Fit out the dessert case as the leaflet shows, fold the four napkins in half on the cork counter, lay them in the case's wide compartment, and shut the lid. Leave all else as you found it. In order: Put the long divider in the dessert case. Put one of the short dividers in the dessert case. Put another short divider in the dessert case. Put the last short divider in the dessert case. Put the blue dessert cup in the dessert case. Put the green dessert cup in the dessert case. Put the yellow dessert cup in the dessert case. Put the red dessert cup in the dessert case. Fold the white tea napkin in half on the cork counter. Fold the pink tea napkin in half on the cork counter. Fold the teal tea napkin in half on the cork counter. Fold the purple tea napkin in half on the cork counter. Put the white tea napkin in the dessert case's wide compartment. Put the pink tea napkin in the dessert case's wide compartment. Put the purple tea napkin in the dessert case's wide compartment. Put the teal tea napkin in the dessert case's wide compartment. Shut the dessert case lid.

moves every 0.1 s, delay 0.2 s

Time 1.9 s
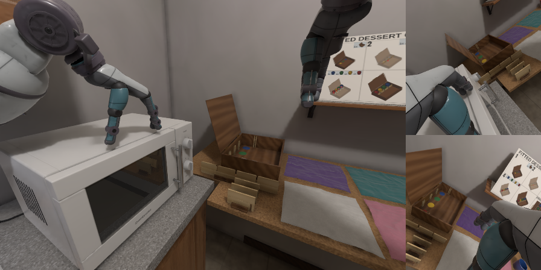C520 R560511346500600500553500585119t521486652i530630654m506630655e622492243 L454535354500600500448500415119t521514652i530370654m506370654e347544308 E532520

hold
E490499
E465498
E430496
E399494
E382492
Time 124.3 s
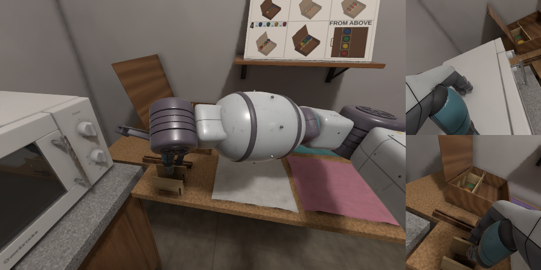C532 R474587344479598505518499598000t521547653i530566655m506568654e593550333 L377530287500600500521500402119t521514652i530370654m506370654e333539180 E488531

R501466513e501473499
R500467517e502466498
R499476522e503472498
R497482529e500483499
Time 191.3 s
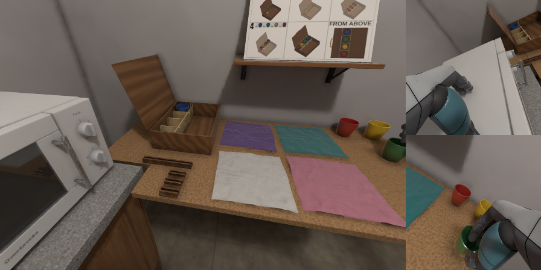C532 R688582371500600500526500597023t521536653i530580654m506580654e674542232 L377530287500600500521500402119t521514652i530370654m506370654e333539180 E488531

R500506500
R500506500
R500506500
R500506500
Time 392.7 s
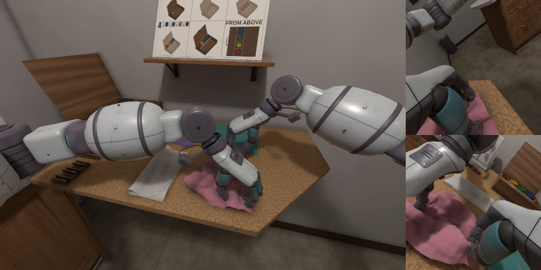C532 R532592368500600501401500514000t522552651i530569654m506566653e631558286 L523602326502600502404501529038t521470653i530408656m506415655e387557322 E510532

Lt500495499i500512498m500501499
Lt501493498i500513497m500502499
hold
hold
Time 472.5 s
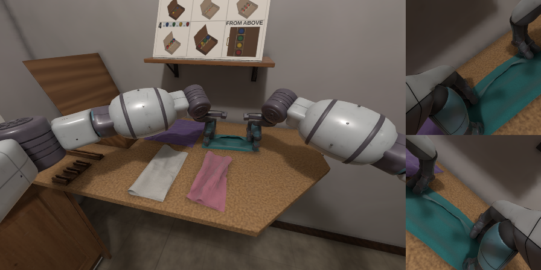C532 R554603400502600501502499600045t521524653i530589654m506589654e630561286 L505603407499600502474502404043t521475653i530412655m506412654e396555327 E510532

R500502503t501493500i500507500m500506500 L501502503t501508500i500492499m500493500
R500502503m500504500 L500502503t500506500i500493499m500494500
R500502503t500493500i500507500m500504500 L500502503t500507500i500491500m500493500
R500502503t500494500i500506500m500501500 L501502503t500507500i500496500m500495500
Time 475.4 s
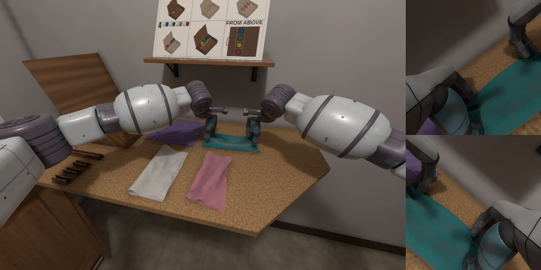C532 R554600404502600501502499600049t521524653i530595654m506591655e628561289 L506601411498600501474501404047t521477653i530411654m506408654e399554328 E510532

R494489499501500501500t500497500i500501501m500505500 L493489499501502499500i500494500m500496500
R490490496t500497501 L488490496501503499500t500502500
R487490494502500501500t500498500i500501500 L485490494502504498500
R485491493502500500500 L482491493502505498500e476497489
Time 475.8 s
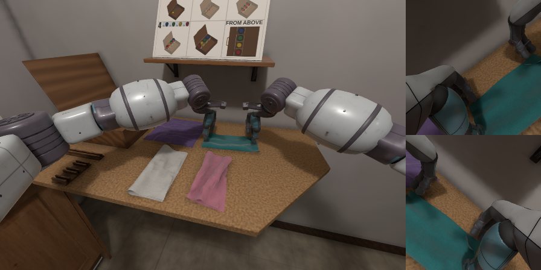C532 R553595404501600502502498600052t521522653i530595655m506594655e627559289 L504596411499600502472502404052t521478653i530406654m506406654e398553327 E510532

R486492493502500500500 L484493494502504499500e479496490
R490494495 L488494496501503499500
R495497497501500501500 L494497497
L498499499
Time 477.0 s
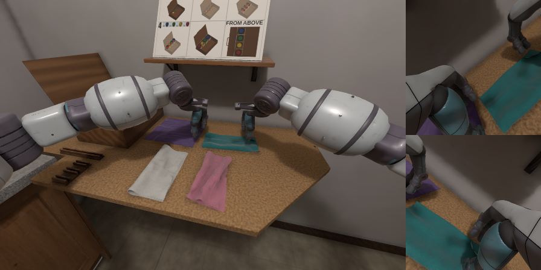C532 R547592404501599510506490599044t521526653i530591654m506590655e626559290 L493592409501600504463504407054t521479653i530405654m506404654e386551322 E510532

R503507510507505499500t500503500i500496500 L482500504498504502500
R502507510506504499500t500501500i500499500m500499500 L482500505499503502500e490496494
R502507509505504499500t500507499i500496499m500497499 L483500504499503501500e490496494
R502507507504503500500t500502500i500499500m500499500 L483500504
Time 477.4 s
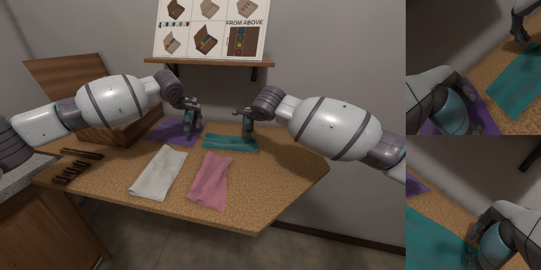C532 R548595408503598519513481597033t521531653i530584654m506584655e626561290 L485592411499600502458502409054t521479653i530405654m506404654e382551319 E510532

R502508504t500504500i500498500m500498500 L484500503499501500500
R503508503t500498500i500501500m500501500 L485500503
R504508504i500501500 L486501503
R506506505t500498500m500501500 L485501504
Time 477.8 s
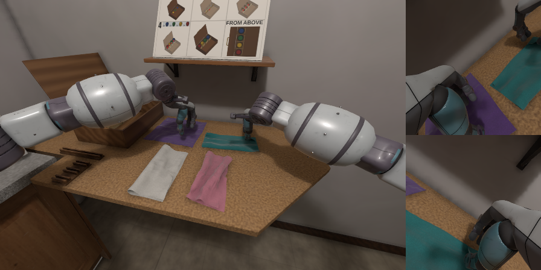C532 R549598411504597523516477596027t522535653i530582654m506582654e625564290 L479592412499600501456500410054t521479653i530405654m506404654e378550317 E510532

R507503507 L483501504
R508500508 L483500503
R509500508 L483500503
R509500508e501496500 L484500503e492497494
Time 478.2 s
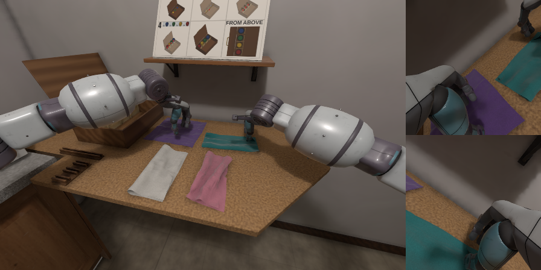C532 R552600414504597523516477596030t521533653i530583654m506583654e625565290 L472592414499600501456500410054t521479653i530405654m506404654e375551315 E510532

R509500509 L483500504
R509499509 L483500504
R509501509 L483501504
R509501509 L483501504
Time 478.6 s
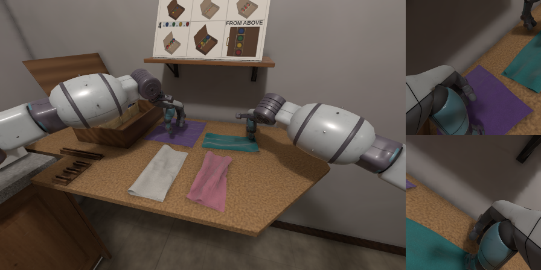C532 R555600417504597523516477596030t521533653i530583654m506583654e625564290 L466592415499600501456500410054t521479653i530405654m506404654e372550313 E510532

R509500509 L483500504
R509499508 L483500503
R508497507 L482500503
R506494506 L481501504
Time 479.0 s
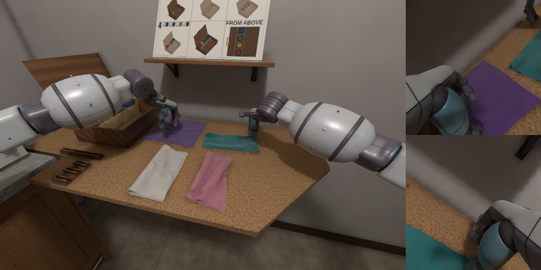C532 R559600420504597523516477596030t521533653i530583654m506583654e624564291 L459592416499600501456500410054t521479653i530405654m506404654e369551310 E510532

R504490504 L480500505e492498493
R502488502 L480500505e492497493
R501488501 L482500504e493497494
R501491500 L486501502
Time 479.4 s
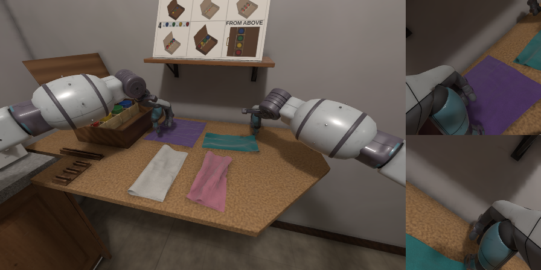C532 R562598423504597523516477596030t521533653i530583654m506583654e624563291 L450593418499600501456500410054t521479653i530405654m506404654e366551308 E510532

R501495500 L492500501
R500498500
hold
hold
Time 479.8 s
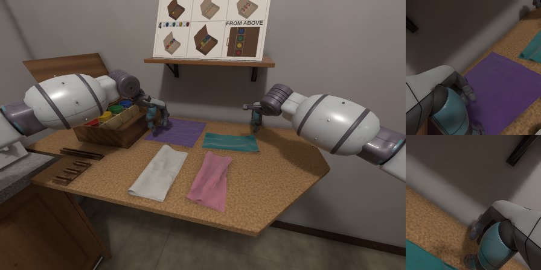C532 R562594423504597523516476596030t521533653i530583654m506583654e624561292 L446593419499600501456500410054t521479653i530405654m506404654e364550306 E510532

R494500498t500498500i500502500m500502500 L498500501
R486499495499500500500t500494500i500506500m500506500 L495500502
R475497492497499500500t500491500i500509500m500509500e492494508 L492501503
R467496490495499500500t500490500i500510500m500510500e488492511 L489502503
R462496488495498501500m500507500e485494513 L488502504
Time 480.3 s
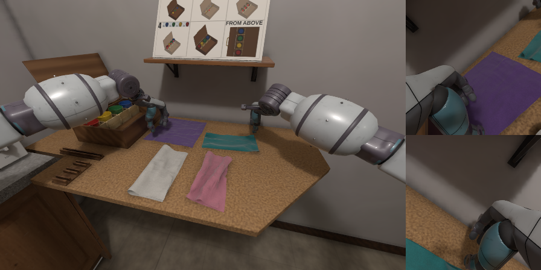C532 R559594422504597523516477596035t521531653i530586654m506586654e623561292 L445593419498600501456500410054t521479653i530405654m506404654e364550306 E510532

R460496487495498501500t500496500e483497513 L488501504501499500500
R461495487495499501500e483495513 L489501504
R461496488495499501500 L490501503
R461498489495499500500 L492501503
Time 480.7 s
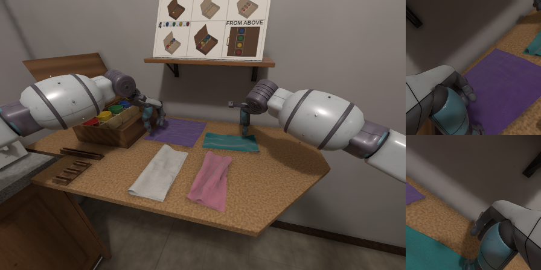C532 R545593417502599517514483598054t521521653i530595654m506595654e618559297 L440593421499600501456500410054t521479653i530405654m506404654e363551305 E510532

R460499491496499500500 L495501502
R459500493496500500500e475496515
R459501494497500500500e474496515 L499500500
R458501495497500500500e472497515
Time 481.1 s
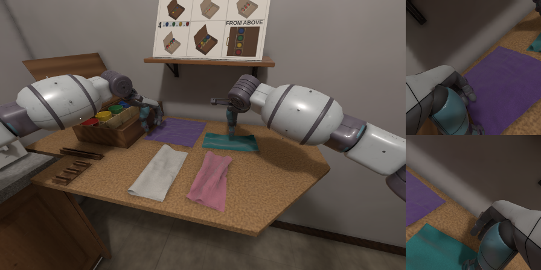C532 R529591412502599510513489599055t521521653i530596654m506596654e610558302 L437593422498600502457501410054t521479653i530405654m506404654e362551304 E510532

R458502495497500500500e471499514
R459501495497500500500e470498514
R459500495497500500500e469499513
R460501495e470498512 L500501500
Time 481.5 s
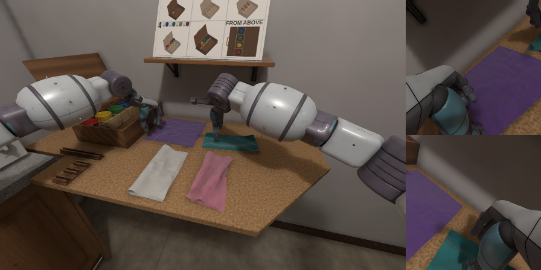C532 R512592410502600506513494599055t521521653i530596654m506596654e598557309 L437593422498600502457501410054t521479653i530405654m506404654e362551304 E510532

R460501495498500500500e469499511
R465504496498500500500e473499509 L500503500
R471507498 L500504500
R480510501499500500500 L500507500
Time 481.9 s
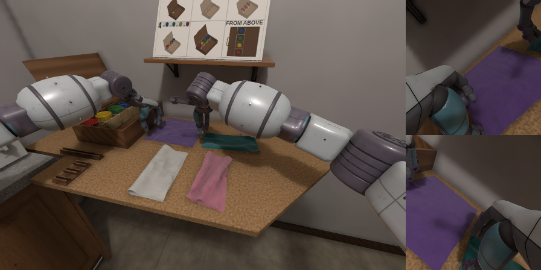C532 R497592408502600503513497599055t521521653i530596654m506596654e586556313 L437594422498600502457501410054t521479653i530405654m506404654e362551304 E510532

R485512503 L500508500
R490510503 L500508500
R493508502 L500506500
hold
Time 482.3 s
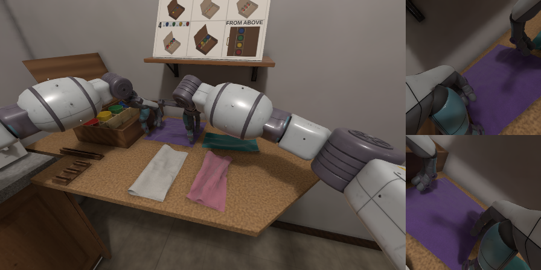C532 R486596407502600500513499599055t521521653i530596654m506596654e577557316 L437596422498600502457501410054t521479653i530405654m506404654e362552304 E510532

hold
hold
hold
R500503500 L500503500500499500500
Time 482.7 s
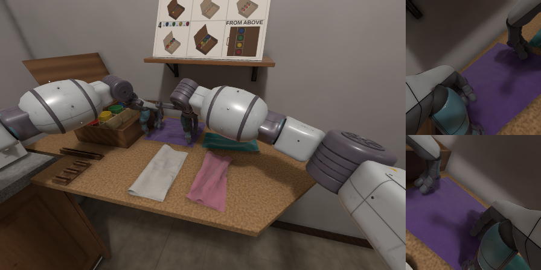C532 R484598408502600501513499599055t521521653i530596654m506596654e576558316 L437598422498600502457501410054t521479653i530405654m506404654e362552304 E510532

R500505500 L500505500
R500507500 L500508500
R500508500 L500508500
R500508499500499500500 L500508500
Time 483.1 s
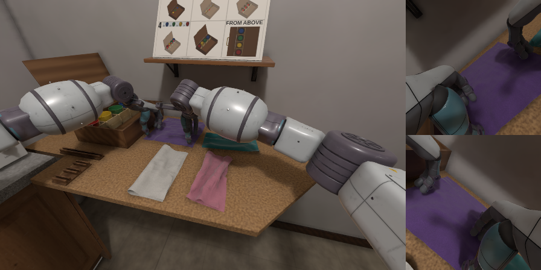C532 R484599408502600501513499599055t521521653i530596654m506596654e576559316 L437598422498600502458501409054t521479653i530405654m506404654e362553304 E510532

R500506499 L500506500
R500503500 L500504500
hold
hold
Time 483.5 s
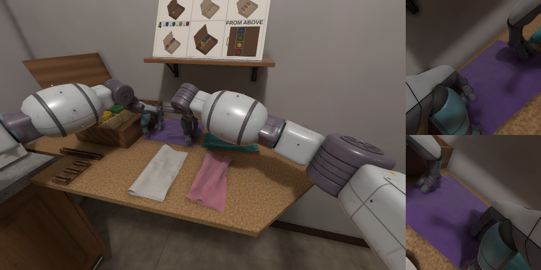C532 R484602407502600501512499599055t521521653i530596654m506596654e576561315 L437601422498600502458501409054t521479653i530405654m506404654e362554304 E510532

hold
R500501500 L500501500
R500502500 L500503500
R500503500 L500504500
R500504500 L500505500
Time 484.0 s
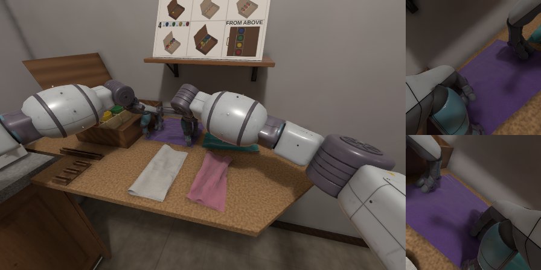C532 R484602407502600501512499599055t521521653i530596654m506596654e576561316 L437602422498600502458501409054t521479653i530405654m506404654e362554304 E510532

R500504500 L500504500
R500505500 L500505500
Lt501501501i500499501
R500506501t500499500
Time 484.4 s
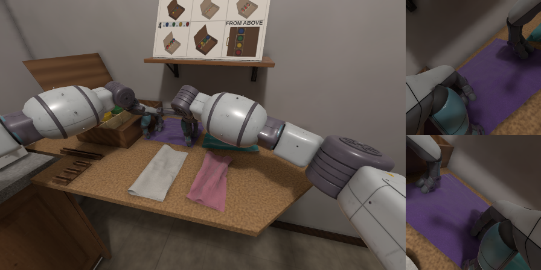C532 R484603408502600501512499599054t521521653i530596654m506596654e576561316 L437603422498600502458501409054t521479653i530405654m506404654e362555304 E510532

Rt500498500
L500506501i500499500
Rt500498501 Lt502502501
hold
Rt501498501 Lt502503500
Lt503503500
hold
Rt501497500 L499506500500499500500
hold
